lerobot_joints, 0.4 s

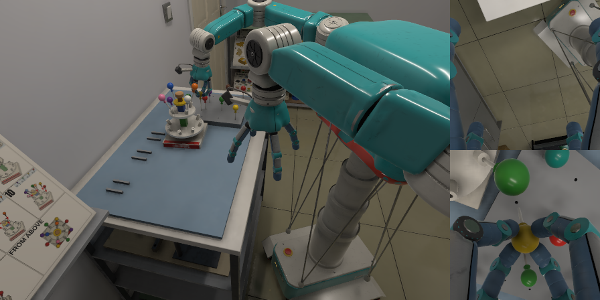R joints 76 80 -79 97 -91 77 -15, 489 -435 994, 12 -10 -99, -65 -76 0, 18, tips 0 -16 121, 17 0 121, 0 15 121, -15 0 120. L joints 98 48 -69 100 -74 96 -16, 430 128 1125, 0 0 -100, 0 -100 0, 126, tips 0 73 123, 73 0 123, 0 -73 123, -73 0 123. Torso joints 479. Base. Camera 593 505 1473, -16 -75 -64, -97 24 -4
{"right_j1.pos": 76.0, "right_j2.pos": 80.2, "right_j3.pos": -78.6, "right_j4.pos": 97.3, "right_j5.pos": -91.3, "right_j6.pos": 76.9, "right_j7.pos": -14.9, "right_grip.pos": 14, "right_thumb_x.pos": 0.0, "right_thumb_y.pos": -16.3, "right_thumb_z.pos": 120.9, "right_index_x.pos": 16.6, "right_index_y.pos": 0.0, "right_index_z.pos": 121.0, "right_middle_x.pos": 0.0, "right_middle_y.pos": 15.4, "right_middle_z.pos": 120.6, "right_ring_x.pos": -15.0, "right_ring_y.pos": 0.0, "right_ring_z.pos": 120.5, "left_j1.pos": 97.7, "left_j2.pos": 48.5, "left_j3.pos": -69.4, "left_j4.pos": 100.3, "left_j5.pos": -74.1, "left_j6.pos": 96.0, "left_j7.pos": -16.2, "left_grip.pos": 100, "left_thumb_x.pos": 0.0, "left_thumb_y.pos": 72.7, "left_thumb_z.pos": 123.1, "left_index_x.pos": 72.8, "left_index_y.pos": 0.0, "left_index_z.pos": 123.1, "left_middle_x.pos": 0.0, "left_middle_y.pos": -72.8, "left_middle_z.pos": 123.1, "left_ring_x.pos": -72.8, "left_ring_y.pos": 0.0, "left_ring_z.pos": 123.1, "t1.pos": 478.9, "forward.pos": 0.0, "left.pos": 0.0, "turn_left.pos": 0.0}

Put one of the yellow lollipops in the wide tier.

{"right_j1.pos": 80.1, "right_j2.pos": 85.3, "right_j3.pos": -78.4, "right_j4.pos": 102.1, "right_j5.pos": -89.7, "right_j6.pos": 75.4, "right_j7.pos": -19.8, "right_grip.pos": 3, "right_thumb_x.pos": 0.0, "right_thumb_y.pos": 4.8, "right_thumb_z.pos": 106.9, "right_index_x.pos": -14.4, "right_index_y.pos": 0.0, "right_index_z.pos": 98.0, "right_middle_x.pos": 0.0, "right_middle_y.pos": -14.6, "right_middle_z.pos": 98.6, "right_ring_x.pos": 14.9, "right_ring_y.pos": 0.0, "right_ring_z.pos": 97.6, "left_j1.pos": 97.8, "left_j2.pos": 48.5, "left_j3.pos": -69.4, "left_j4.pos": 100.3, "left_j5.pos": -74.0, "left_j6.pos": 96.1, "left_j7.pos": -16.2, "left_grip.pos": 100, "left_thumb_x.pos": 0.0, "left_thumb_y.pos": 72.7, "left_thumb_z.pos": 123.1, "left_index_x.pos": 72.8, "left_index_y.pos": 0.0, "left_index_z.pos": 123.1, "left_middle_x.pos": 0.0, "left_middle_y.pos": -72.8, "left_middle_z.pos": 123.1, "left_ring_x.pos": -72.8, "left_ring_y.pos": 0.0, "left_ring_z.pos": 123.1, "t1.pos": 478.3, "forward.pos": 0.0, "left.pos": 0.0, "turn_left.pos": 0.0}
